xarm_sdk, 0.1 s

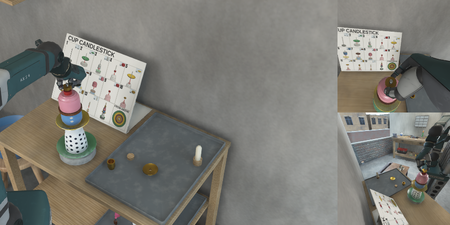R 198 467 322, -40 31 -86, 86 45 -24, 14, tips 14 27 124, 15 68 126, 6 44 66. Base. Camera 422 -650 1121, 8 76 -64, 100 -9 3
arm.set_servo_cartesian([197.9, 466.7, 321.7, -164.3, -26.7, 110.2])
arm.set_gripper_position(126)
arm.move_thumb(13.6, 26.6, 123.9)
arm.move_index(14.9, 68.2, 125.6)
arm.move_middle(6.4, 43.6, 66.3)
base.move(0.0, 0.0, 0.0)

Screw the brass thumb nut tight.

arm.set_servo_cartesian([198.4, 467.4, 320.9, -165.4, -20.7, 118.6])
arm.set_gripper_position(179)
arm.move_thumb(13.7, 22.1, 123.9)
arm.move_index(14.9, 71.5, 125.5)
arm.move_middle(6.4, 43.7, 67.4)
